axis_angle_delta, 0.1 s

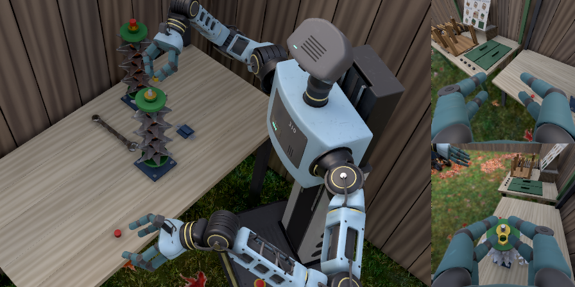R 417 -285 418, 61 62 -50, 71 -71 0, 14, tips 19 -15 131, 19 15 131, -19 15 131, -19 -16 131. L 605 217 400, 78 -38 -50, -44 -90 0, 54, tips 19 35 131, 19 -35 131, -19 -35 131, -19 35 131. Base. Camera 656 730 1429, -25 -56 -79, -94 34 5

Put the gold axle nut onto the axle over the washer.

right position: 1.3 1.3 -0.3; gripper: 1.5; thumb: 0.0 0.0 0.0; index: 0.0 0.0 0.0; middle: 0.0 -0.7 -0.2; ring: 0.0 0.8 -0.3
left position: 0.0 0.0 0.0; gripper: 5.4; index: 0.0 0.0 0.0; middle: 0.0 0.0 0.0; ring: 0.0 0.0 0.0
base: 0.0 0.0 0.0
